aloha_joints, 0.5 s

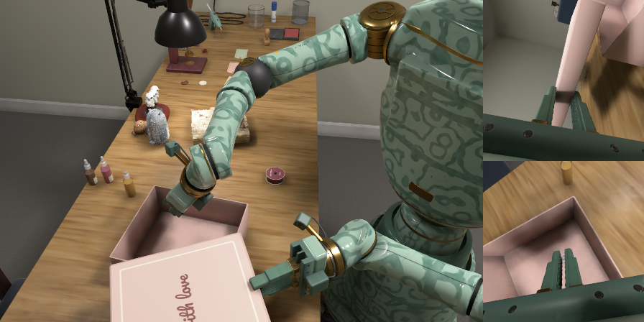R joints 80 31 -76 75 85 -121 -30, 627 -304 98, 19 -46 -87, -93 -37 -1, 6. L joints 69 17 -94 92 -12 -77 -147, 626 -18 145, 97 -24 -5, -5 0 -100, 24. Torso joints 262. Camera 867 258 746, -45 -61 -65, -80 60 -1
[1.206, 0.289, -1.638, 1.601, -0.201, -1.344, -2.565, 0.22, 1.401, 0.546, -1.328, 1.308, 1.488, -2.108, -0.520, 0.06, 0.262]

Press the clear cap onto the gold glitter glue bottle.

[1.206, 0.290, -1.637, 1.604, -0.202, -1.346, -2.565, 0.00, 1.432, 0.781, -1.266, 1.423, 1.431, -1.918, -0.983, 0.00, 0.261]
